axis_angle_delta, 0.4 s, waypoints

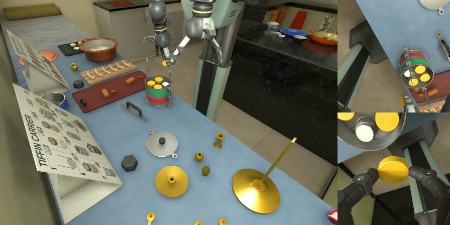R 359 -7 1064, -16 7 -98, -43 -90 0, 38, tips 0 -29 145, 23 88 140, 0 27 146, -23 87 140. L 449 245 1182, -1 0 -100, 83 -56 0, 126, tips 0 86 139, 23 -84 140, 0 -84 140, -23 -84 140. Base. Camera 937 600 1456, -53 -53 -67, -72 69 2

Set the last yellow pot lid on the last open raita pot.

right position: 3.4 3.6 -3.7; rotation: 0.03 -0.01 -1.00 13.0; gripper: 2.3; thumb: 0.0 0.3 0.0; index: 0.0 0.2 -0.1; middle: 0.0 -0.6 -0.1; ring: 0.0 0.3 -0.2
left position: 0.0 0.0 0.0; rotation: -1.00 -0.04 -0.04 0.1; thumb: 0.0 0.0 -0.1; index: 0.0 -0.1 0.0; middle: 0.0 0.0 0.0; ring: 0.0 0.0 0.0
base: 0.0 0.0 0.0
